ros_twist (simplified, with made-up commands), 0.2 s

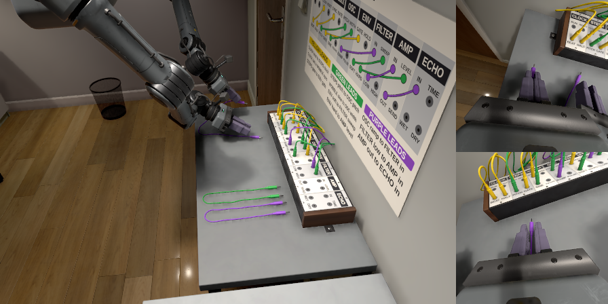R 451 -7 43, 84 -18 -51, -21 -98 1, 16. L 433 143 88, 64 5 -77, 9 -100 1, 5. Base. Camera 333 -972 729, 4 78 -63, 99 -9 -5

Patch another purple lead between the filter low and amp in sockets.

right_twist: {linear: {x: 0.000, y: 0.000, z: -0.006}, angular: {x: 0.00, y: 0.00, z: 0.00}}
right_gripper: {position: 0.016}
left_twist: {linear: {x: 0.000, y: 0.000, z: 0.000}, angular: {x: 0.00, y: 0.00, z: 0.00}}
left_gripper: {position: 0.000}
cmd_vel: {linear: {x: 0.000, y: 0.000}, angular: {z: 0.00}}
